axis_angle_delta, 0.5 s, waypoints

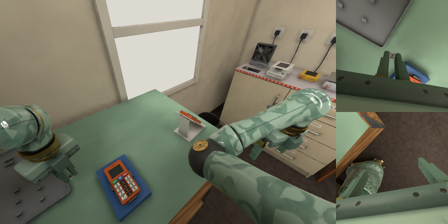R 402 -424 47, 0 0 -100, 2 -100 0, 110. L 453 226 65, 1 0 -100, 78 -62 0, 13. Base. Camera 204 -18 462, 75 -17 -63, -21 -98 0

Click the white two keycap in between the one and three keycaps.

right position: 0.0 0.0 0.0; rotation: 0.77 -0.63 0.04 0.1
left position: -3.4 -12.8 0.1; rotation: -0.01 0.01 -1.00 19.2; gripper: 0.0
base: 0.0 0.0 0.0
